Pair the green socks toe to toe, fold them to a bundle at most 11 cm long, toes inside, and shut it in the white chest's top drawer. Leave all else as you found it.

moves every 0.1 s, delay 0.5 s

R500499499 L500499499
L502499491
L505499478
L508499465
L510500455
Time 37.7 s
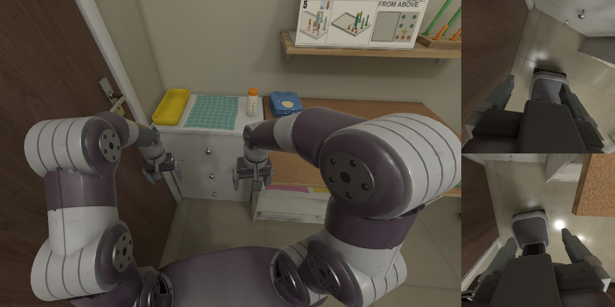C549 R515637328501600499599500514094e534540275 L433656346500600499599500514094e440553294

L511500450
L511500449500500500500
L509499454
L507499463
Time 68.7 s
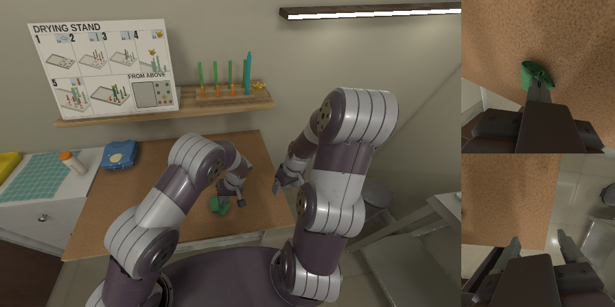C549 R552665340500600500589501545077e545548304 L487681334468594494593533517005e480571302

R501499501500482500500 L518498503
R500499501500482500504 L516496503501500497505
R500499500500482499500 L508493501502500493500
R500499500500482499500 L500488499502500489508
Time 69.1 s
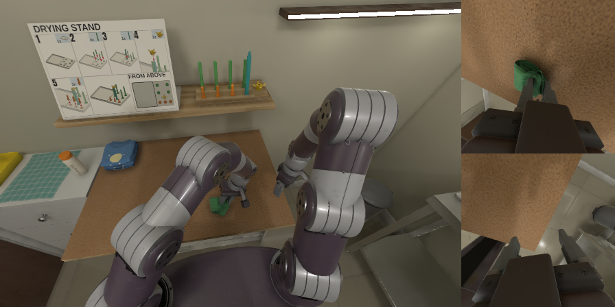C549 R553665341500600500574500567081e545548304 L490682335466594494592534517022e483574303

R500499501500481500500 L497482498503500486500
R500499501500482500504 L493480497503500483508
R501499501501482500500 L489483495503500482500
R501499501501482500500 L478488492503501486504
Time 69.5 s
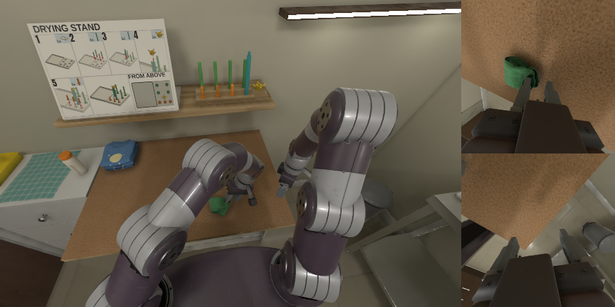C549 R553665342500600500553500585085e545548305 L496681336469595494593532517031e485575302

R501499501500482500500 L464492489502501493500
R501499501500483499504 L455494486500501498500
R501499501501484499500 L451496484
R500499500501486500500 L450496483500501501505
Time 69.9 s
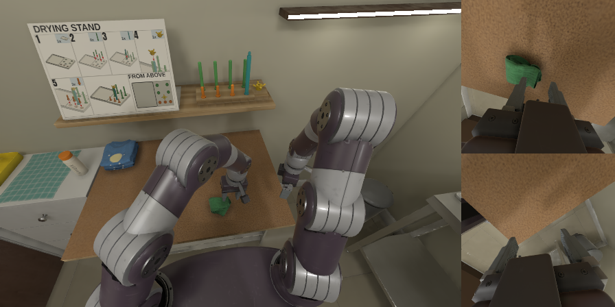C549 R554665342500600499528501596089e546549305 L495674335490599498598510518047e477565299

R500499500500490500500 L450497483500501501500
R494499498500494500500 L450497484
R483499496500497500500 L450497484499501501500
R471499494 L451496484499501501504
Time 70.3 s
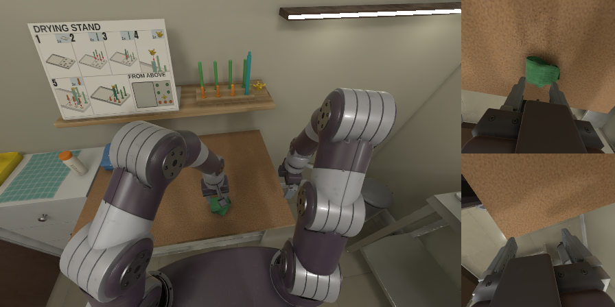C549 R555665343500600500502500600093e546549306 L480671331501600500599499517051e465557294

R462499493 L452496484500501501500
R457498492 L459497486500501502500
R454499491 L468498489499501502500
R452499491 L479499493
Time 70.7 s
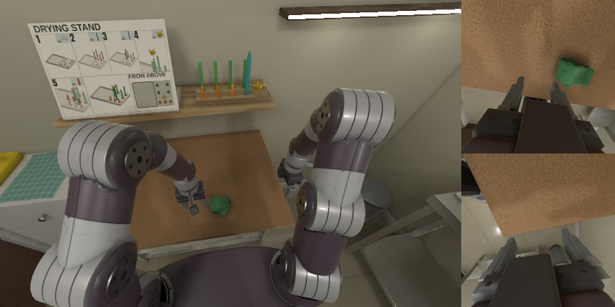C549 R553665343500600500489500599093e546549306 L459670325501600501599499515056e453552290

R452499491 L490499496
R452499490
R453499490
R453499490
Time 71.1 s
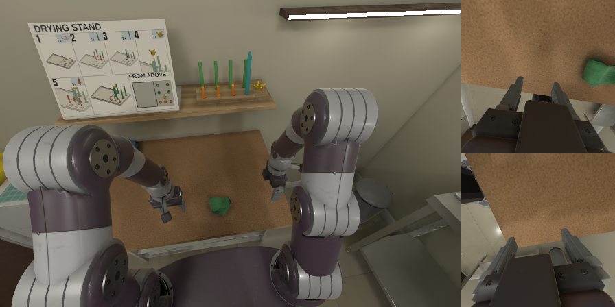C549 R537665341501600500488500599093e539548305 L441668319501600501599499514060e444549285

R452500491
R453500491
R456499491
R463499493
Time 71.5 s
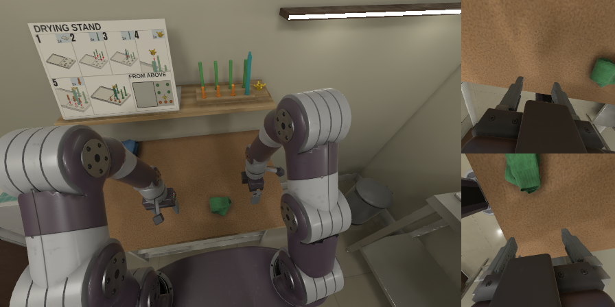C549 R517665338501600500488500599093e528548303 L437668318500600500599500514060e441549284

R471499494
R480499496
hold
hold
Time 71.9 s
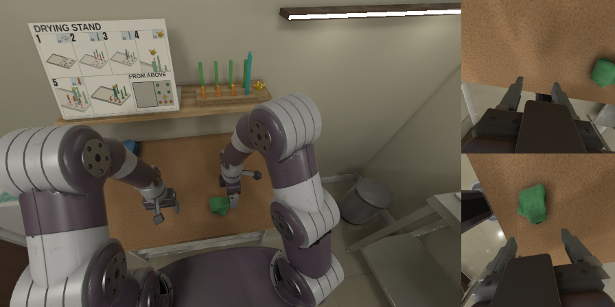C549 R497665335501600500488500599093e517549301 L437668318500600500599500514060e441549284

R501500499
hold
R500504498
R500512497
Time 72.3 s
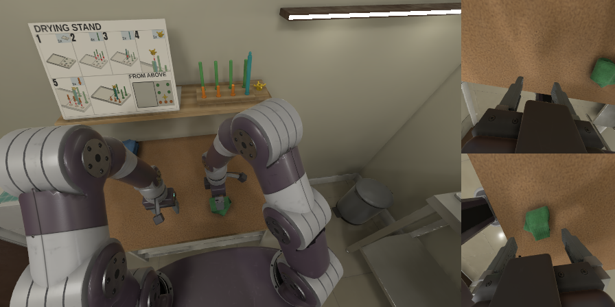C549 R486665333501600500488500599093e511551300 L437668318500600500599500514060e441549284

R500521495
R500527495
R500528495
R501528496
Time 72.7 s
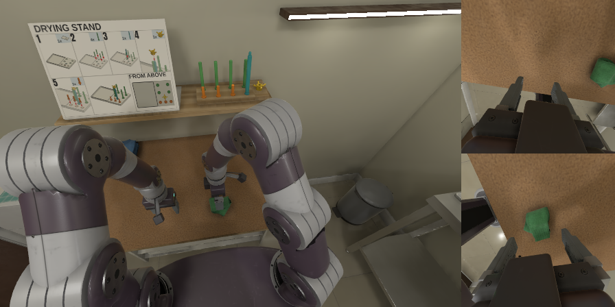C549 R485665333500600500488500599093e510551300 L437668318500600500599500514060e441549284

R501525498
R501521499
R500517499
R500512499
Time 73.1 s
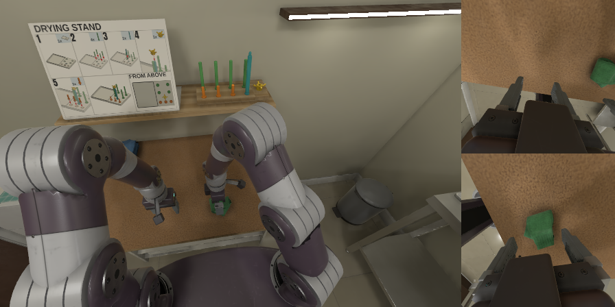C549 R485675332501600500488500599093e506556304 L437668318500600500599500514060e441549284

R501506500500500501460
R501502500500500501460
R501500499500500500460
R501499499500500500490
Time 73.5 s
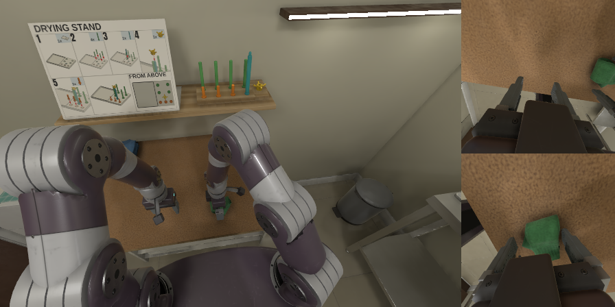C549 R485686331501600500488500599093e502563309 L437668318500600500599500514060e441549284

R500499499500500500490
R500499499500500500490
R501499499500500500490
R501498500500500500490
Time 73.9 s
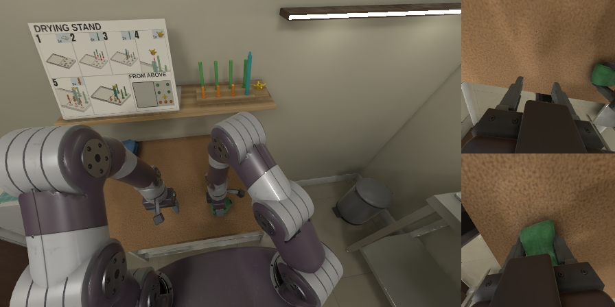C549 R485689331500600500488500599045e500566311 L437668318500600500599500514060e441549284

R501496499500500500490
R500494499501500500490
R501487499500500500491
R501477499500500500491
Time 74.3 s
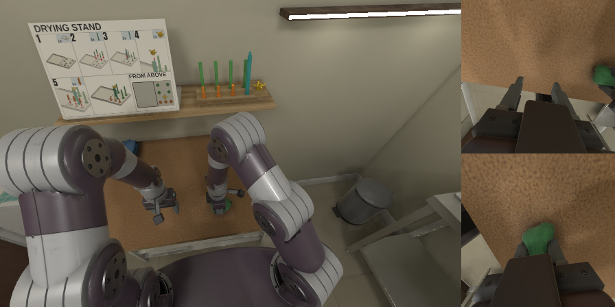C549 R485688331500600500488500599026e500565311 L437668318500600500599500514060e441549284

R507471500500500499492
R515469500501501496492
R521476499501501492493
R523486499501500486500
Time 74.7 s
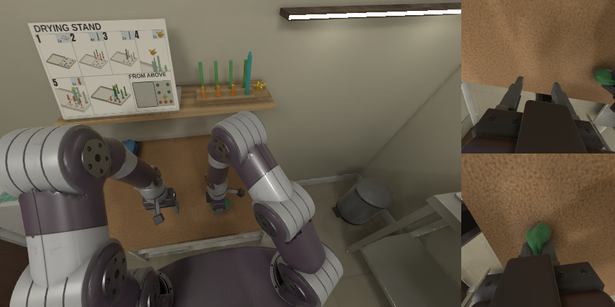C549 R485687331500600500488500599015e501564310 L437668318500600500599500514060e441549284

R525493500501500482500
R528496501502501481500
R530497501503501481500
R531498500503501481500
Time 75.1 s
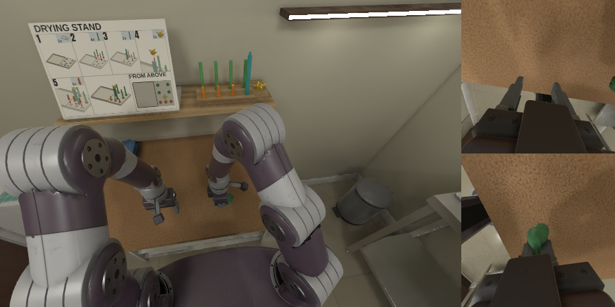C549 R489675331504600501489499599014e506557305 L437668318500600500599500514060e441549284

R529498500502500484500
R524497500502500487500
R516498500502500490500
R507499499
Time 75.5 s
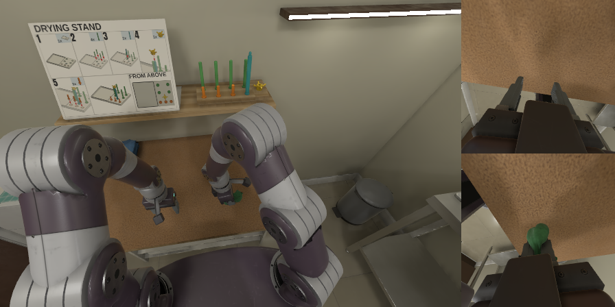C549 R501672331528596502489501599014e506555303 L437668318500600500599500514060e441549284

hold
hold
hold
hold
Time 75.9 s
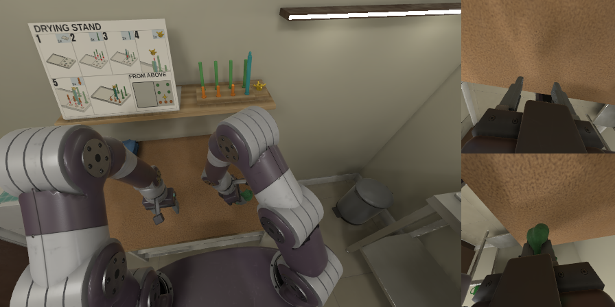C549 R511671332547588505490500599014e504558304 L437668318500600500599500514060e441549284

hold
R501499499500501500500 B500501500
B500503500
B500505500
B500506500
B499507500
B499507500
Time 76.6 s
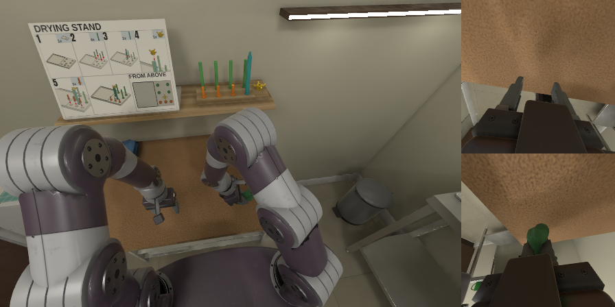C549 R512671332550587505490500599014e503558304 L437668318500600500599500514060e441549284

B499508500
B500509501
B500510501
B499511500
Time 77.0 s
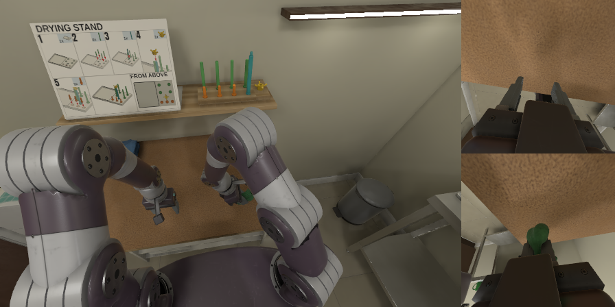C549 R512671332550587505490500600014e503558304 L437668318500600500599500514060e441549284

B499511500
B499511500
B500510500
B500510500
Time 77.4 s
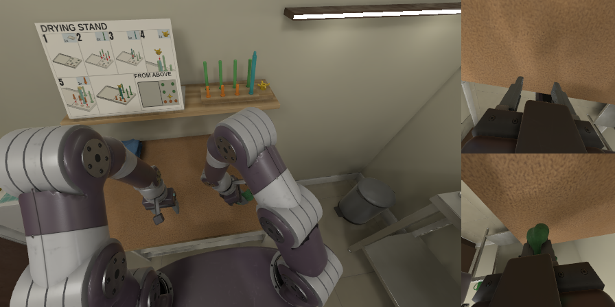C549 R512671332550587505490500600014e503558305 L437668318500600500599500514060e441549285

B499509500
B499508500
B500507501
B500507501
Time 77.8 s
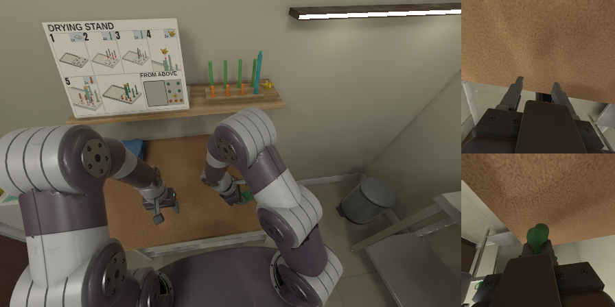C549 R512671332550587505490500600014e503558305 L437668318500600500599500514060e441549285

B499505500
B500504500
hold
hold
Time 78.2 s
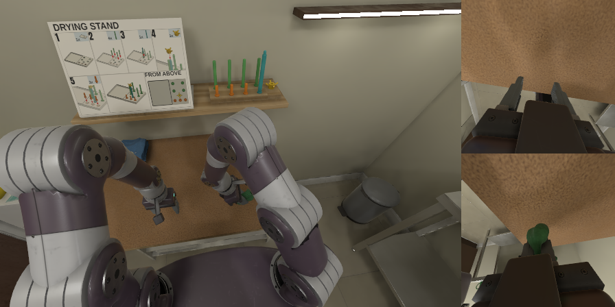C549 R512671332550587505490500600014e503558304 L437668318500600500599500514060e442549284

R501500500 B499501500
B499502500
B500504500
B500505500
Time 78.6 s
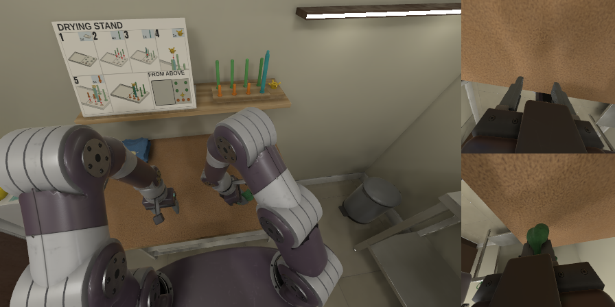C549 R512671332550587505490500600014e503558305 L437668318500600500599500514060e442549285

B500506500
B499507500
B499509500
B499510500
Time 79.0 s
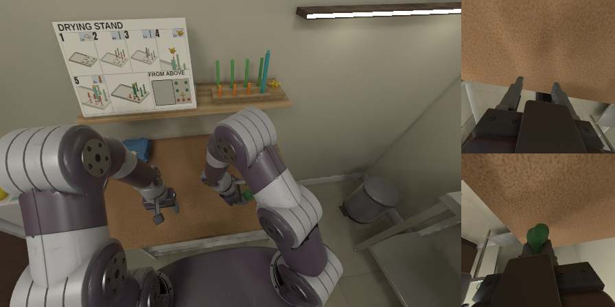C549 R512671332550587505490500600014e503558304 L437668318500600500599500514060e441549284

B500510500
B500510500
B500510500
B499510500
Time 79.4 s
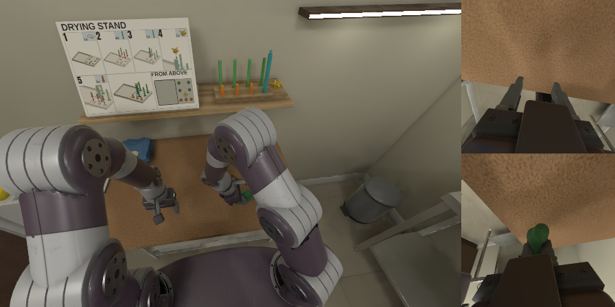C549 R512671332550587505490500600014e503558304 L437668318500600500599500514060e441549284

B499510501
B499510501
B500510500
B500509500
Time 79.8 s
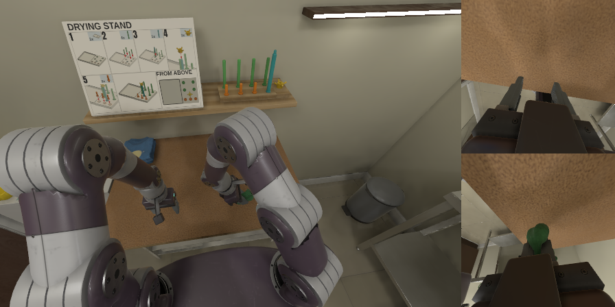C549 R512671332550587505490500600014e503559305 L437668318500600500599500514060e441549285

B499507500
B499506500
B500505500
B500504500
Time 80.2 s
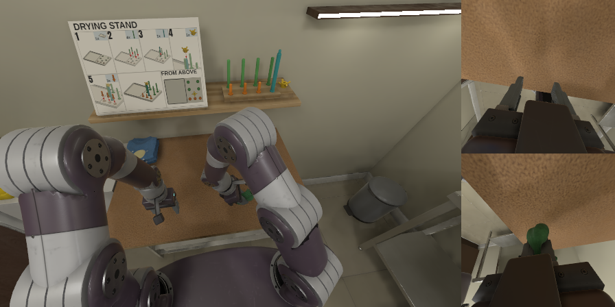C549 R512671332550587505490500600014e503558305 L437668318500600500599500514060e441549285

hold
hold
L501499499 B500501500
B500502500
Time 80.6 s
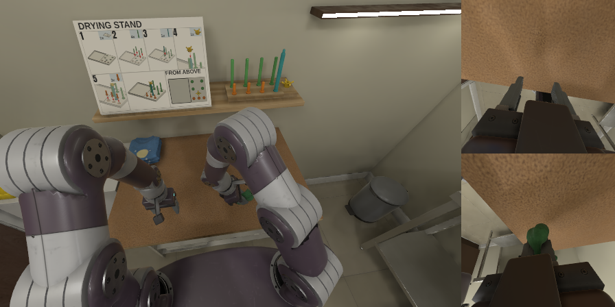C549 R512671332550587505490500600014e503558304 L437668318500600500599500514060e441549284

B500504500
B500505500
B499507500
B499508501
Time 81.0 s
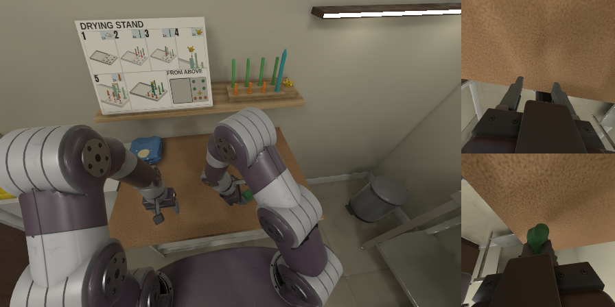C549 R512671332550587505490500600014e503559305 L437668318500600500599500514060e442549284

B499509501
B500509500
B500510500
B500510500
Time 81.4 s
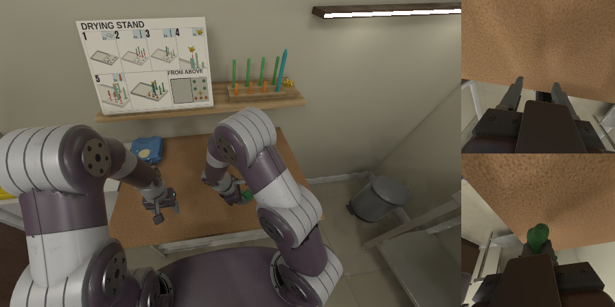C549 R512671332550587505490500600014e503558305 L437668318500600500599500514060e441549284

B499511500
B499511500
B499510500
B499509500
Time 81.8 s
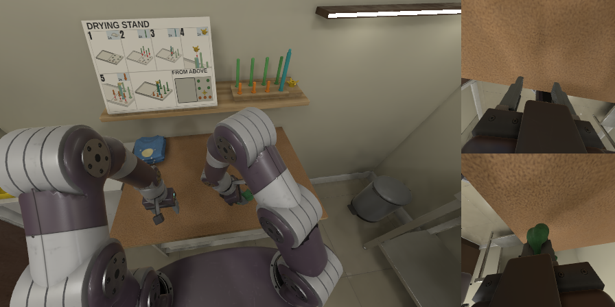C549 R512671332550587505490500600014e503558305 L437668318500600500599500514060e441549285

B500509500
B500509501
B500508501
B499506500
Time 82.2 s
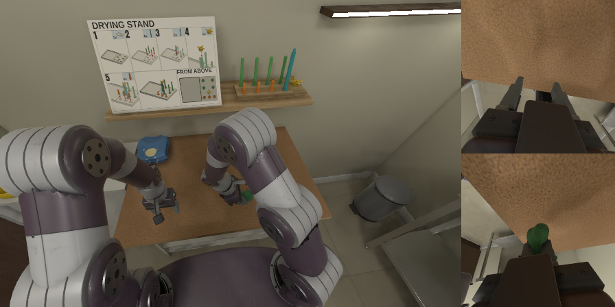C549 R512671332550587505490500600014e503558304 L437668318500600500599500514060e441549284

B499504500
B500503500
hold
hold
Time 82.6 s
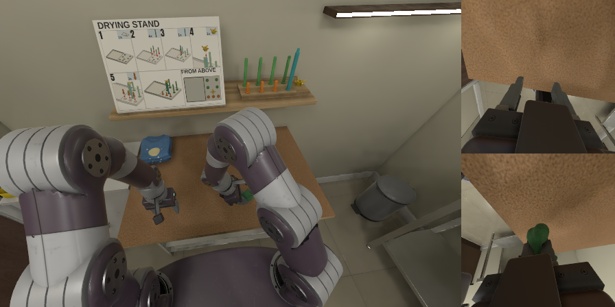C549 R512671332550587505490500600014e503559305 L437668318500600500599500514060e441549285

B500501500
B500503500
B499505500
B499506500
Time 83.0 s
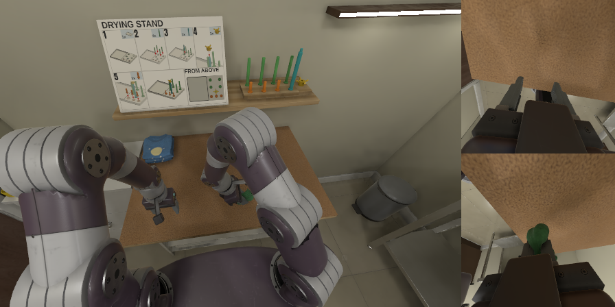C549 R512671332550587505490500600014e503558305 L437668318500600500599500514060e441549285

B499507500
B500508500
B500508500
B500509500
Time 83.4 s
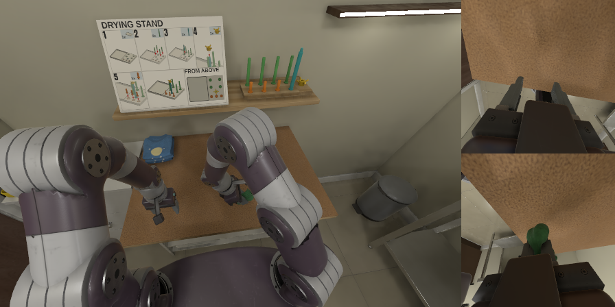C549 R512671332550587505490500600014e503558304 L437668318500600500599500514060e441549284

B499510501
B499511501
B499511500
B499511500
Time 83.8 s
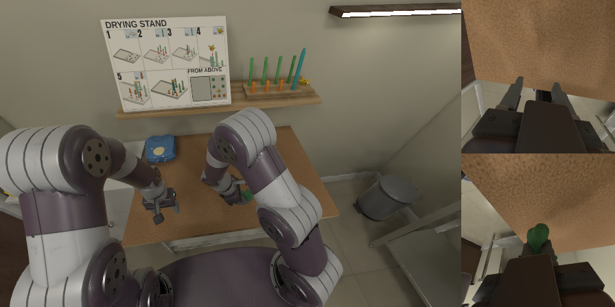C549 R512671332550587505490500600014e503559305 L437668318500600500599500514060e441549285

B500510500
B500509500
B500509500
B499508500
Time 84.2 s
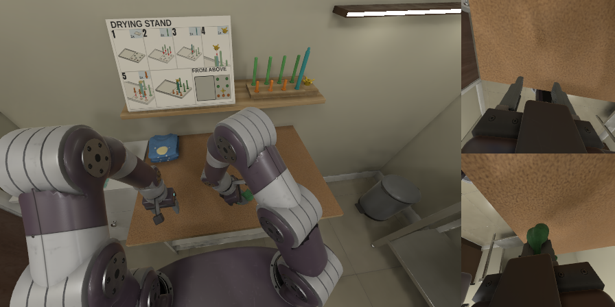C549 R512671332550587505490500600014e503558305 L437668318500600500599500514060e441549284

B499507500
B499506500
B500504501
B500503501
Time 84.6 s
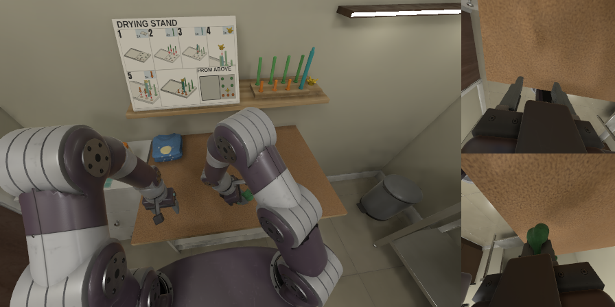C549 R512671332550587505490500600014e503559305 L437668318500600500599500514060e441549285

hold
hold
B500501500
B500503500
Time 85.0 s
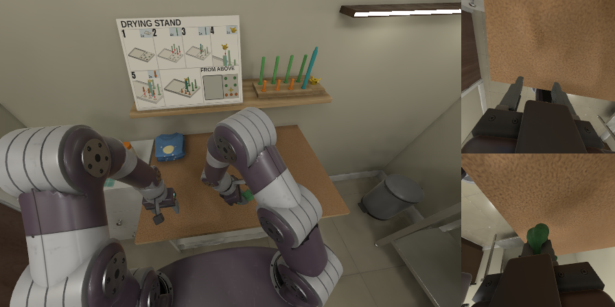C549 R512671332550587505490500600014e503558305 L437668318500600500599500514060e441549285

B500505500
B500506500
B499507500
B499508500
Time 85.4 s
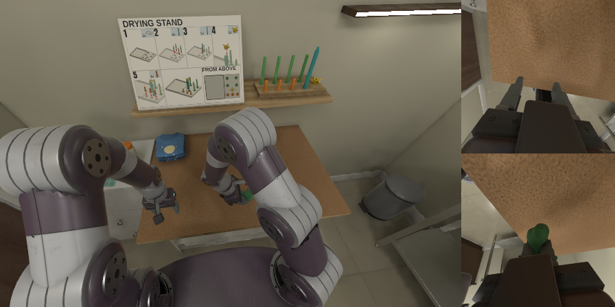C549 R512671332550587505490500600014e503558305 L437668318500600500599500514060e441549284

B499509500
B500510500
B500510500
B500510500
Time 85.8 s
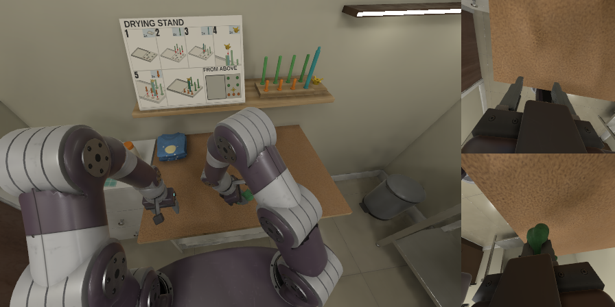C549 R512671332550587505490500600014e503559305 L437668318500600500599500514060e441549284

B499510500
B499511500
B499510501
B500510501
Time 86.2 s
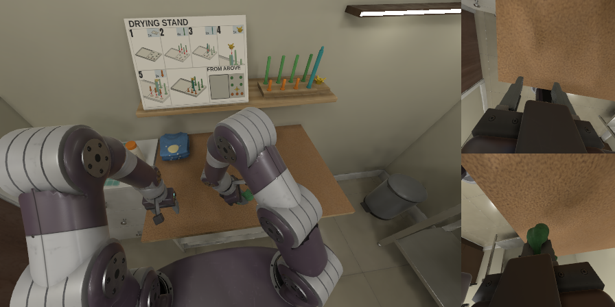C549 R512671332550587505490500600014e503558305 L437668318500600500599500514060e441549285

B500509500
B499508500
B499506500
B500505500
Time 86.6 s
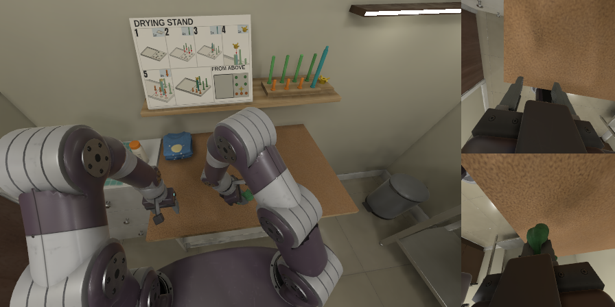C549 R512671332550587505490500600014e503558304 L437668318500600500599500514060e441549284

B500504500
hold
B500501500
B500501500
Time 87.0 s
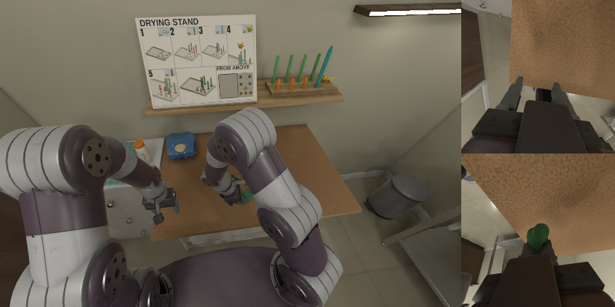C549 R512671332550587505490500600014e503559304 L437668318500600500599500514060e442549284

B500502500
B500503500
B500505500
B499507500
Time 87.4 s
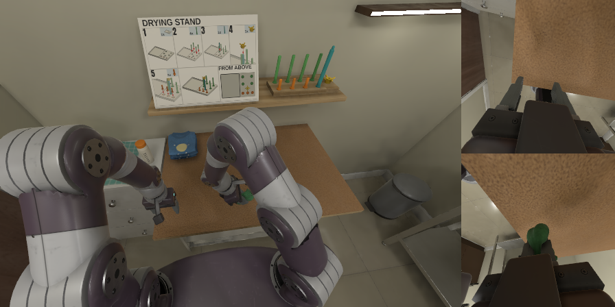C549 R512671332550587505490500600014e503559305 L437668318500600500599500514060e442549284

B499508500
B500508500
B500509500
B499510501
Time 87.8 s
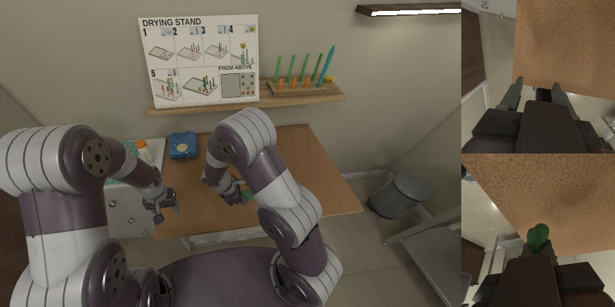C549 R512671332550587505490500600014e503558305 L437668318500600500599500514060e441549284

B499510501
B499510500
B500510500
B500510500
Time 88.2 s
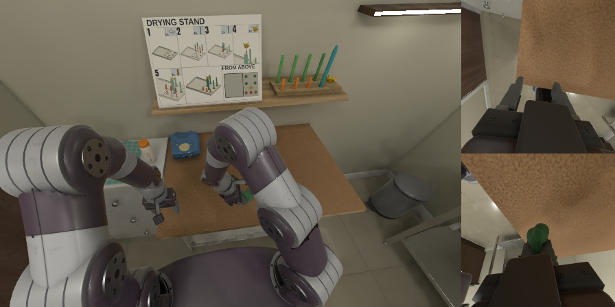C549 R512671332550587505490500600014e503558305 L437668318500600500599500514060e441549285

B499510500
B499510500
B499508500
B500507500
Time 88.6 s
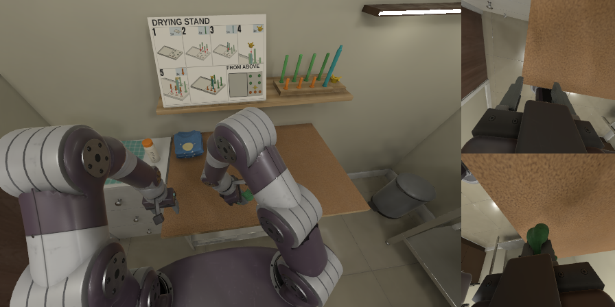C549 R512671332550587505490500600014e503558305 L437668318500600500599500514060e441549285

B500506500
B500505501
B500504501
hold
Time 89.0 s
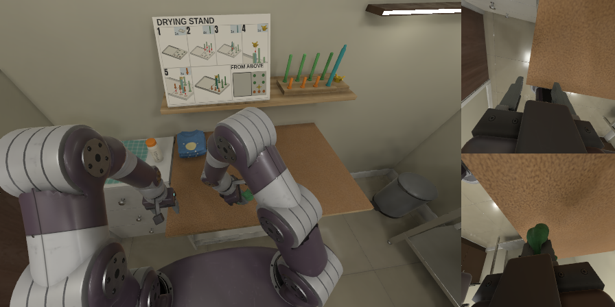C549 R512671332550587505490500600014e503558304 L437668318500600500599500514060e441549284

B500502500
B499508500
B498519500
B498532500
